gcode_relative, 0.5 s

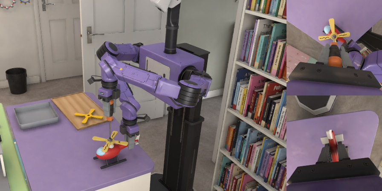R 387 136 52, -1 0 -100, 7 100 0, 23. L 490 126 260, 0 0 -100, -93 -37 0, 30. Base. Camera 1111 1177 939, -55 -71 -44, -81 59 4

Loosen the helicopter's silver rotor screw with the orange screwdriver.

T1 G91 G1 X0.0 Y0.0 Z0.0 A0.0 B0.0 C0.0 S13.3
T2 G91 G1 X2.6 Y1.8 Z-0.1 A0.1 B-0.2 C54.3 S20.4
